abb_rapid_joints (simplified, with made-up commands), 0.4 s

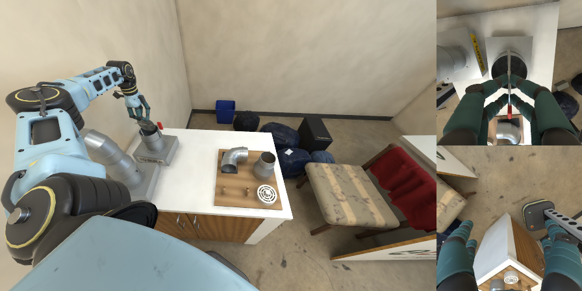R joints 9 96 -27 102 -83 72 24, 379 -470 208, -2 7 -100, -97 25 4, 112, tips 19 -66 131, 19 66 131, -19 66 131, -19 -66 131. L joints 114 79 -124 55 -80 84 -5, 408 657 268, 0 0 -100, 93 36 0, 0, tips 19 5 131, 19 -6 131, -19 -6 131, -19 6 130. Torso joints 915. Base. Head 32 48. Camera 119 42 713, 56 35 -75, 53 -85 0
T_ROB_R: MoveAbsJ [9.1,96.0,-26.6,102.3,-83.2,72.3,23.5], v10, fine, tool0;
T_ROB_R: g_MoveTo 111.7;
T_ROB_R: Set_thumb [18.6,-65.9,131.1];
T_ROB_R: Set_index [18.6,65.8,131.2];
T_ROB_R: Set_middle [-18.6,65.7,131.2];
T_ROB_R: Set_ring [-18.6,-65.7,131.2];
T_ROB_L: MoveAbsJ [113.6,78.6,-124.5,54.8,-80.0,83.5,-4.5], v10, fine, tool0;
T_ROB_L: g_MoveTo 0.0;
T_ROB_L: Set_thumb [18.6,5.3,130.8];
T_ROB_L: Set_index [18.6,-6.4,130.8];
T_ROB_L: Set_middle [-18.6,-5.5,130.6];
T_ROB_L: Set_ring [-18.6,6.3,130.2];
Set_torso [914.7];
Set_base [0.0,0.0,0.0];
Set_head [32.1,48.5];

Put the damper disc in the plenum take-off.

T_ROB_R: MoveAbsJ [9.1,96.0,-26.7,102.3,-83.1,72.3,23.5], v10, fine, tool0;
T_ROB_R: Set_thumb [18.6,-65.8,131.2];
T_ROB_R: Set_index [18.6,65.7,131.2];
T_ROB_L: MoveAbsJ [106.4,77.7,-125.3,53.9,-75.7,76.8,-5.4], v100, fine, tool0;
T_ROB_L: Set_thumb [18.6,-14.7,119.4];
T_ROB_L: Set_index [18.6,23.7,110.7];
T_ROB_L: Set_middle [-18.6,23.4,110.9];
T_ROB_L: Set_ring [-18.6,-20.9,112.0];
Set_base [-0.2,0.0,0.0];
